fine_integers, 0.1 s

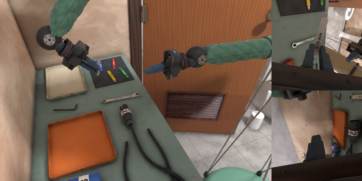R 381 425 172, 0 100 -7, 10 -7 -99, 0. L 514 607 146, -12 -68 -73, -23 -69 68, 13. Camera -216 677 612, 73 -24 -64, -34 -94 -3
38147,42548,17208,-16406,-771,-745,0,51361,60747,14565,23610,-3332,-386,1316

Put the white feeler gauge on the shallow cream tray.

38131,42554,17217,-16410,-774,-741,0,54557,63407,13015,25375,-3600,-265,937
